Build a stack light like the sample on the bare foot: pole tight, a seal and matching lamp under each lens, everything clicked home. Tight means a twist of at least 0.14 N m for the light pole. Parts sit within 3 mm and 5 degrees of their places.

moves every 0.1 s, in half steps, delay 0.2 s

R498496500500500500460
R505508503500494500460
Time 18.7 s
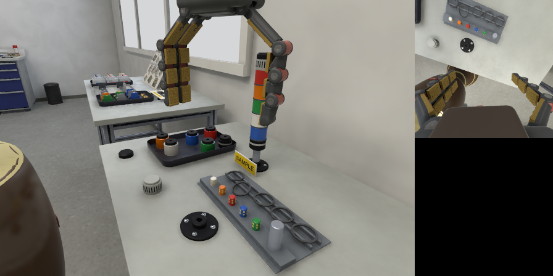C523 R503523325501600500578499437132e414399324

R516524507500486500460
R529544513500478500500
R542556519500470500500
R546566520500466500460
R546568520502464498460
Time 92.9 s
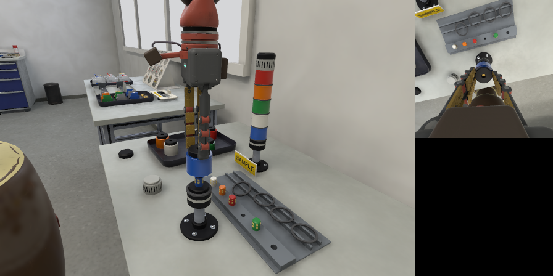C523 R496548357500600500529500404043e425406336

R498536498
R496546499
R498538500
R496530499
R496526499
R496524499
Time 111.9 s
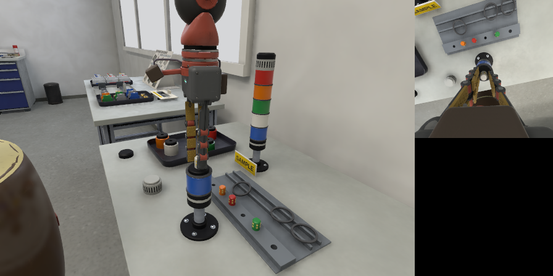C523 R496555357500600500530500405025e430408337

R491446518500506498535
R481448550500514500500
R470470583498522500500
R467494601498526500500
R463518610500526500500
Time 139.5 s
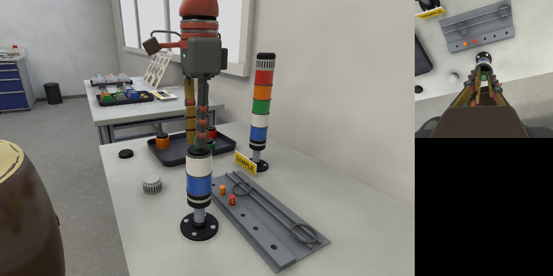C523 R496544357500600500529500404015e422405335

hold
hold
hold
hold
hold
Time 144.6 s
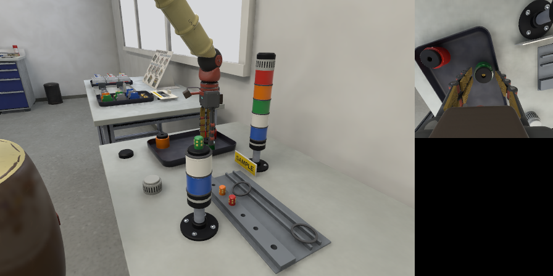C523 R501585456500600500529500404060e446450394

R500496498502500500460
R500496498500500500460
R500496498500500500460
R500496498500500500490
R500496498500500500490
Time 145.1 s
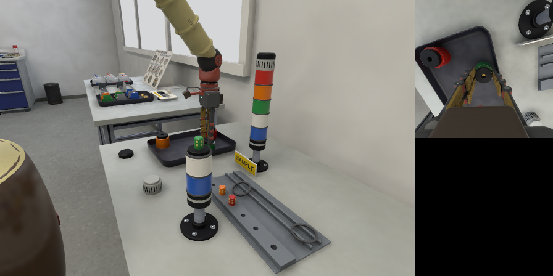C523 R501585456500600500529500404043e446450394

R500492498500500500490
R500472498
R499446496
R500414488
R498394476500500500500
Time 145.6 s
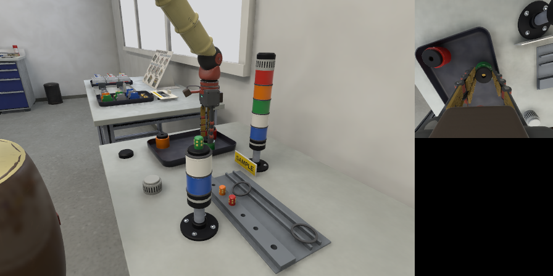C523 R501582456500600500529500404043e446449394

R498386458
R497392440
R496406423
R496418409
R496432397
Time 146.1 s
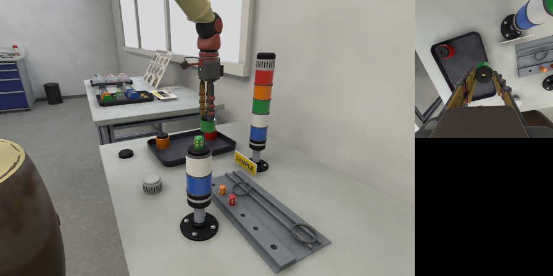C523 R500555445500600501529501404043e439429380

R495440391
R494446389
R494446389
R494446387
R494446387
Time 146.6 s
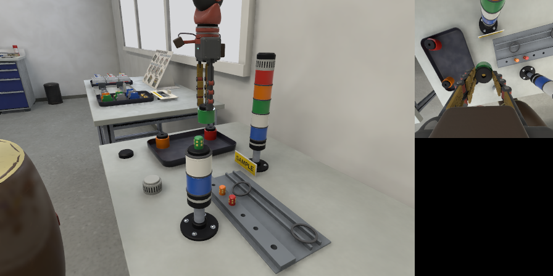C523 R499542421500600501529501404043e433417366

R494448387
R494450387
R494452387
R494454385
R493456383
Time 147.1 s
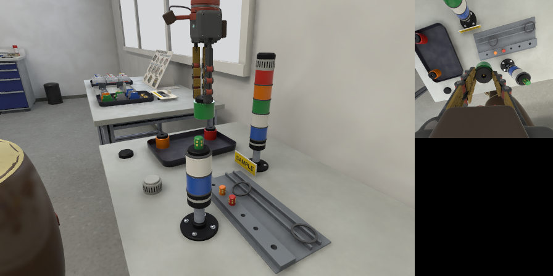C523 R498530394500600501529501404043e423406349

R495462383498500500500
R495472383
R492488390
R494512420
R496532456
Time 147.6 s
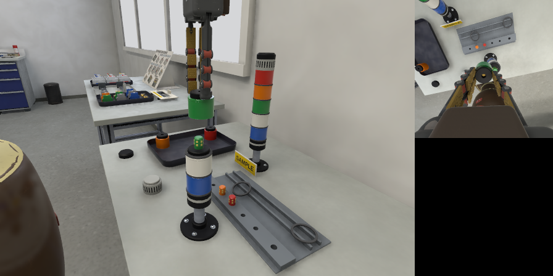C523 R497521363500600501529501404043e411399333

R497528484
hold
hold
hold
hold
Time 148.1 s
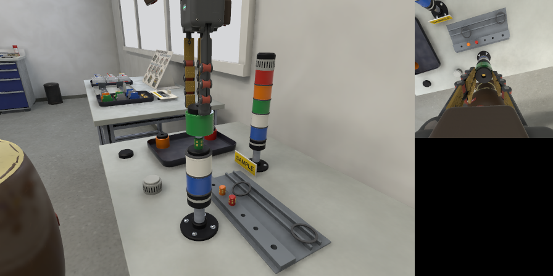C523 R497526357500600500529500404043e413400333

hold
hold
R498498502
hold
hold
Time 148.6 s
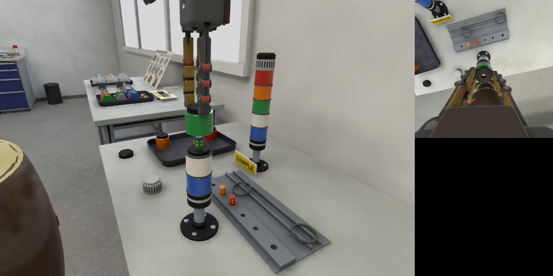C523 R496526357500600500529500404043e413400333

R496496499
hold
hold
R498516498
R498536498
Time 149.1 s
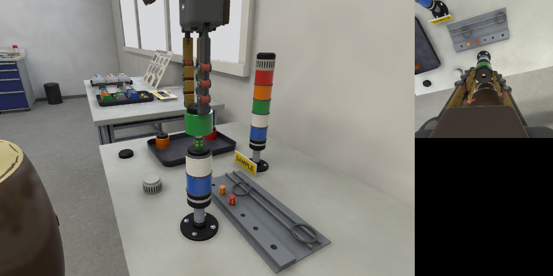C523 R496526357500600500529500404043e412400333

R496546499
R498540500
R498530498
R496526499
R496524499
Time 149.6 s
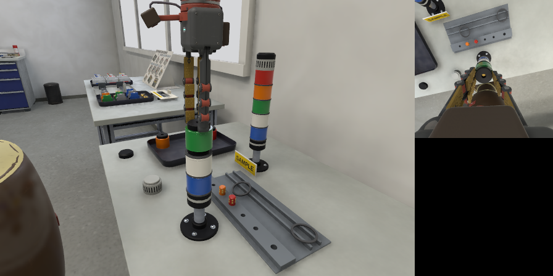C523 R496536357500600500529500404043e418403334

R496526499
R496528499
hold
hold
R498508498
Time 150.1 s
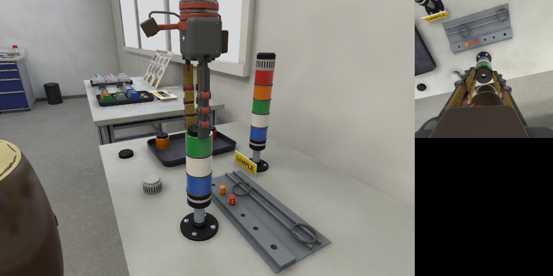C523 R496538357500600500529500404043e419403334

R498494498
R498492498
hold
hold
R498492500500500500510
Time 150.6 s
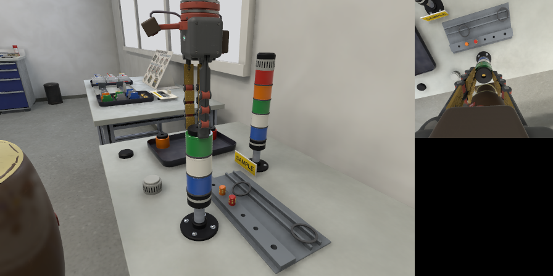C523 R496538357500600500529500404043e418403334

R498492500500500500509
hold
hold
hold
hold
hold
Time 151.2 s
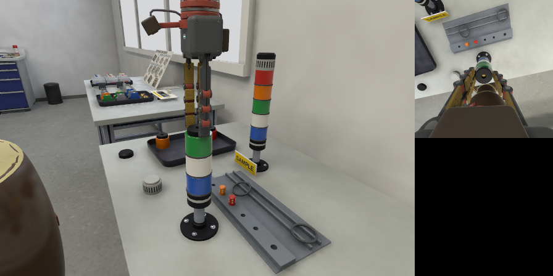C523 R497537357500600500529500404050e418403334

hold
R498484498
R502462498
R526452497500500500462
R564466497
R597494497
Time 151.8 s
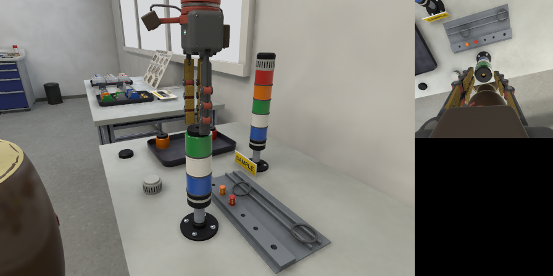C523 R497533357500600500530500404052e417402333

R611524494
R611544494
R602554492
R596562493501500496500
R590568494
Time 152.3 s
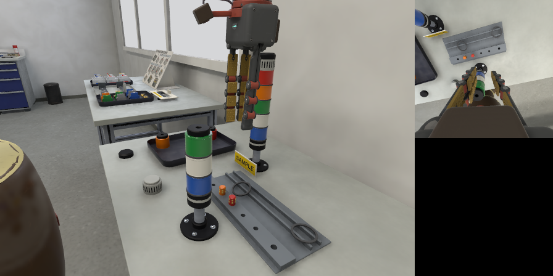C523 R522536356498600500529500404030e439412336

R584576495
R577584496
R562588497
R546584498
R532578496
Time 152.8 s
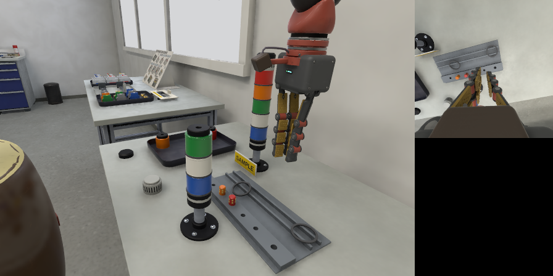C523 R544555355498600500529500404014e461429338

R522574498
R518576497
R512580498
R506576499
R500566500
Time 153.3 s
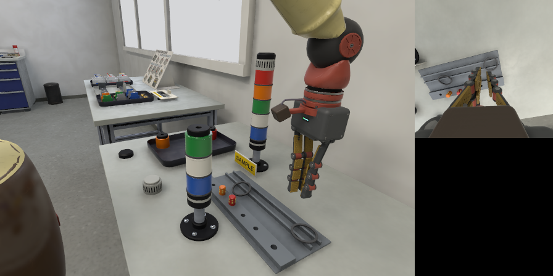C523 R552575355499600500529500404014e471443339

R498544500
R496520499
hold
hold
hold
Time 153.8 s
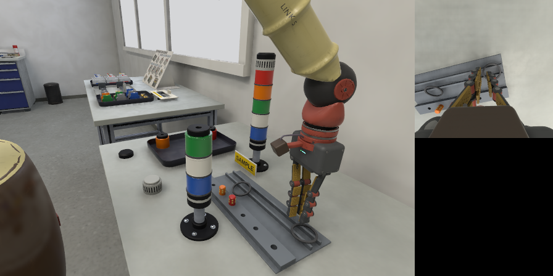C523 R553588355499600500529500404014e475449340

hold
hold
R496510501
R494524501
R494532501
R498526502
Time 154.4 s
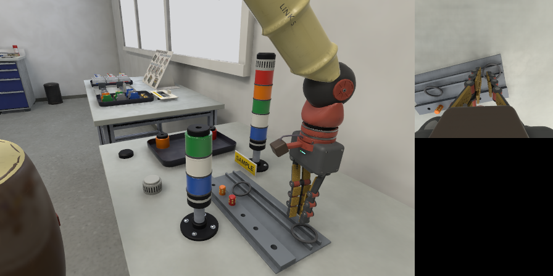C523 R552589355500600500529500404014e476451340

R498514500
hold
R496504499500500500493
R496504499500500500493
R496504499500500502493
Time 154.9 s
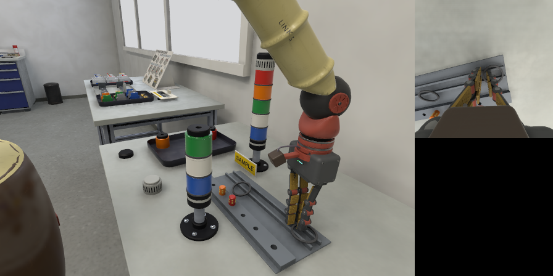C523 R553593355500600500529500404014e477453341

hold
hold
R494504501500500500489
hold
hold
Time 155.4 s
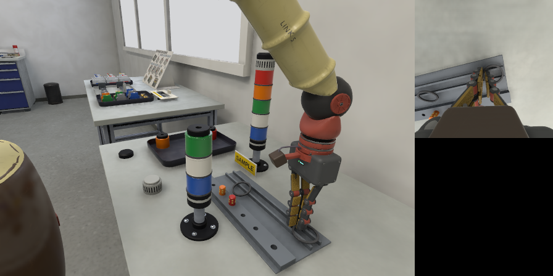C523 R553594354500600499529500404005e477453341

hold
hold
R494490501
R492468501
R490438502502500500500
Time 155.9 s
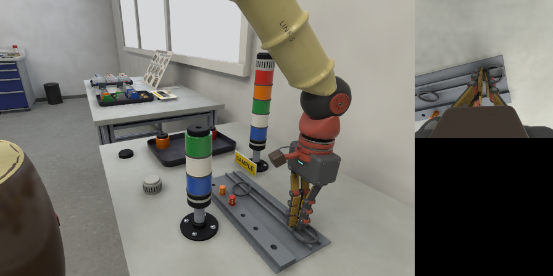C523 R552594355500600500529500404005e477453341

R482408501
R468396502504500501500
R454394504505500503500
R442400506507500503500
R437404509507500505500
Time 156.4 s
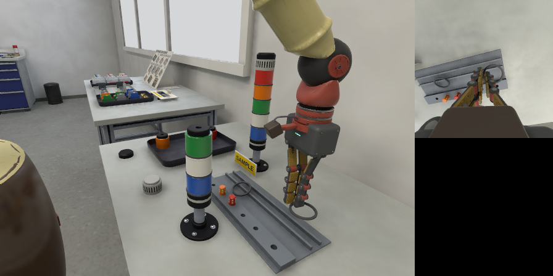C523 R547574355500600502529502404005e467438339

R430406508507500505500
R430406508507500505500
R430406508507500505500
R428408509507500505500
R426410509507500505500
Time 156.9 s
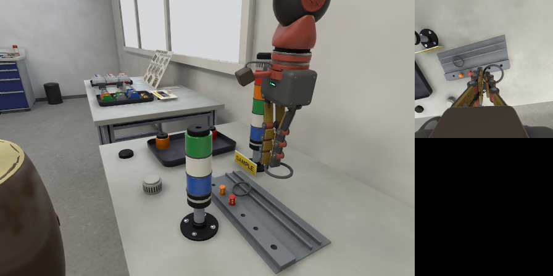C523 R530551358498600508529508405005e449419336

R421412510507500505500
R417418511507500505500
R411424512509500504500
R407440513509498504500
R401462514511498506500
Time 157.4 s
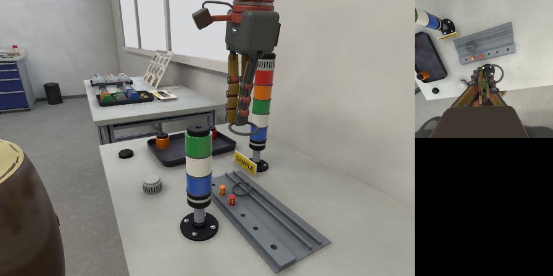C523 R513532360497599513529514405005e432408333

R415492511
R446520506505500503500
R476530502
R492520501
hold
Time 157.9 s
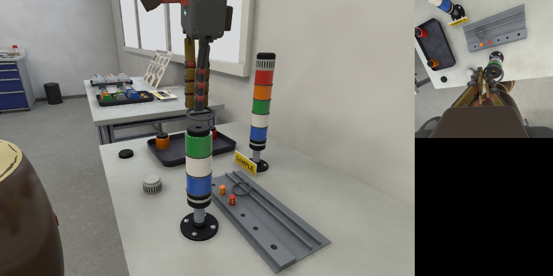C523 R495530362494598519529520406005e416402331

hold
hold
hold
R497508496
R497516494
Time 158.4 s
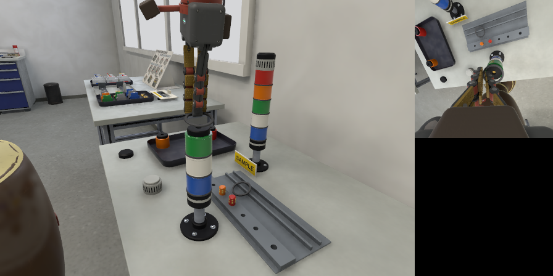C523 R495531362494598520529520407005e416402331

R495520497
R496512501500500500510
R496504503500500500508
hold
hold
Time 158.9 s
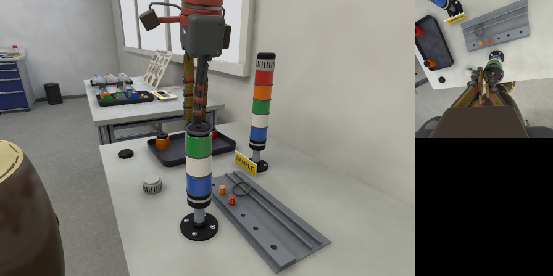C523 R494535362493598520529521407005e418403331

hold
hold
hold
R498488500
R498476498
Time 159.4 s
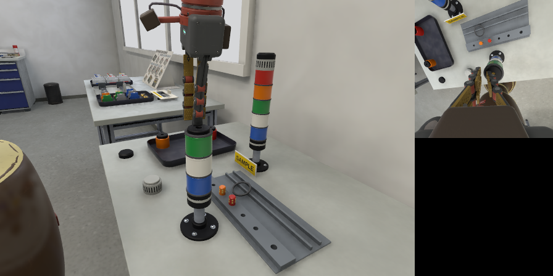C523 R494534362494598520529521407014e418403331

R498468498
R496470499
R496482501
hold
hold
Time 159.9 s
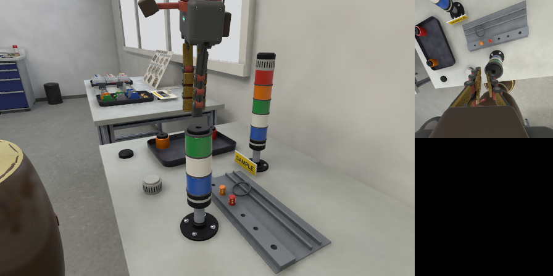C523 R494529362494598520529521407014e415401331

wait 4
R496496499
hold
hold
hold
R501480504
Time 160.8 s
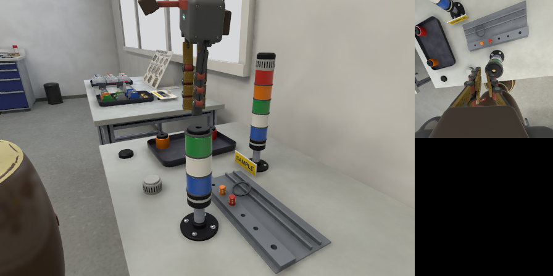C523 R494529362494598520529521407014e415401331

R506466511498504500516
R514468522494514501500
R520488531488526502500
R522506535486532501500
R524512532484536499500
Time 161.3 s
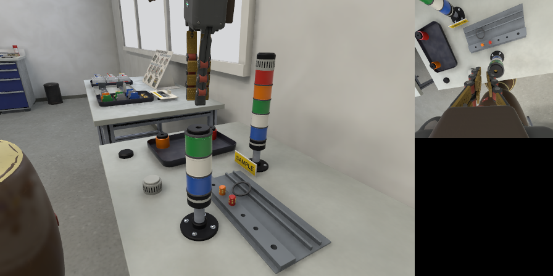C523 R496525365494598517523518404014e414400331

R519518527486536499500
R519520525486536499500
R514526522485536497500
R516530523487534496500
R517540525491522497500
